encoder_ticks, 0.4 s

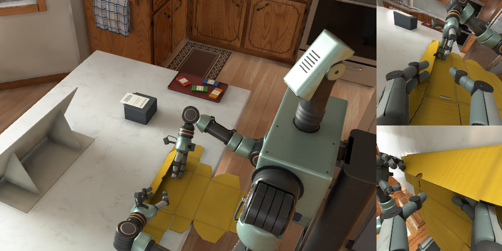R joints 10 1 99 48 -108 98, 440 -74 959, -9 71 -70, 10 -70 -71, 49, tips 0 -34 146, 12 33 147, -12 33 146. L joints 4 8 93 82 -88 23, 451 62 993, 6 -96 -27, -96 -13 26, 40, tips 0 29 145, 12 -28 147, -12 -28 147. Torso joints 814. Base. Camera 58 787 2073, 27 -69 -67, -91 -41 4
2157,2054,3170,2598,824,3158,49,0,-34,146,12,33,147,-12,33,146,2094,2142,3101,2983,1047,2313,40,0,29,145,12,-28,147,-12,-28,147,814,0,0,2048

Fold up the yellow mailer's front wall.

2152,2059,3144,2603,841,3142,81,0,-34,146,12,63,145,-12,64,145,2175,2137,3016,3000,1037,2453,36,0,29,146,12,-28,147,-12,-20,145,813,0,0,2048
